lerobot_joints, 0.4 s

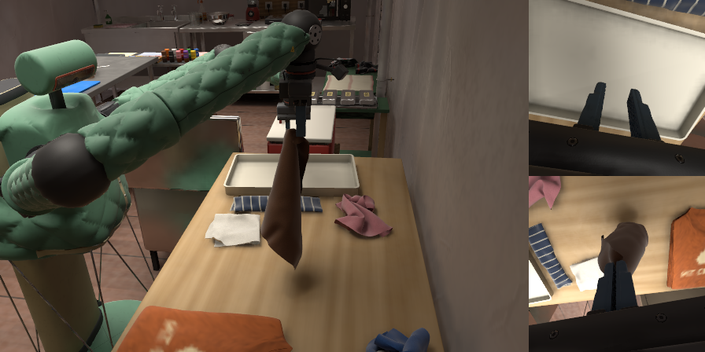R joints 124 44 -98 89 114 -105 47, 782 -267 397, 0 0 -100, -1 -100 0, 2. L joints 112 47 -101 106 -75 91 -33, 750 212 183, 0 0 -100, -100 0 0, 28. Torso joints 506. Base. Camera 799 -1165 746, -10 88 -46, 99 9 -4
{"right_j1.pos": 123.7, "right_j2.pos": 43.8, "right_j3.pos": -97.9, "right_j4.pos": 89.1, "right_j5.pos": 113.5, "right_j6.pos": -105.4, "right_j7.pos": 47.2, "right_grip.pos": 2, "left_j1.pos": 112.2, "left_j2.pos": 47.0, "left_j3.pos": -101.1, "left_j4.pos": 105.6, "left_j5.pos": -74.7, "left_j6.pos": 90.6, "left_j7.pos": -33.0, "left_grip.pos": 25, "t1.pos": 506.1, "forward.pos": 0.0, "left.pos": 0.0, "turn_left.pos": 0.0}

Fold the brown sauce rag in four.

{"right_j1.pos": 124.0, "right_j2.pos": 44.0, "right_j3.pos": -97.7, "right_j4.pos": 89.5, "right_j5.pos": 113.9, "right_j6.pos": -105.9, "right_j7.pos": 47.5, "right_grip.pos": 0, "left_j1.pos": 112.2, "left_j2.pos": 47.0, "left_j3.pos": -101.2, "left_j4.pos": 105.6, "left_j5.pos": -74.7, "left_j6.pos": 90.6, "left_j7.pos": -33.0, "left_grip.pos": 25, "t1.pos": 506.2, "forward.pos": 0.0, "left.pos": 0.0, "turn_left.pos": 0.0}
